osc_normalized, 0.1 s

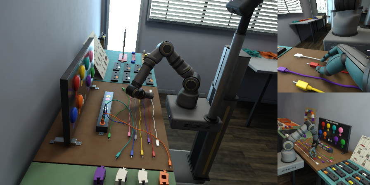R 309 -58 22, -4 -77 -64, -100 5 0, 9, tips 13 24 104, 13 55 105, 6 37 62. Base. Camera 473 1201 734, -7 -88 -48, -99 2 12

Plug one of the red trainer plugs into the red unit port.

[-0.003, -0.015, -0.012, 0.000, 0.000, 0.000, 0.79, 0.000, 0.000, 0.000, 0.000, 0.000, 0.000, 0.000, 0.000, 0.000, 0.000, 0.000, 0.000]
